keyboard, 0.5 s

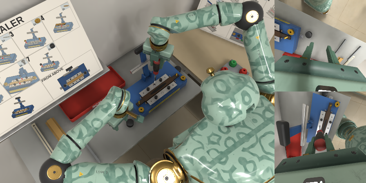R 87 866 616, 2 100 -1, 92 -2 -39, 29. L -62 953 388, -1 100 0, -64 0 -76, 44. Base. Camera 1096, 1 87 49, 100 -1 0

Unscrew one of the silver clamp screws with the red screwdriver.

R> a1 q64 x28
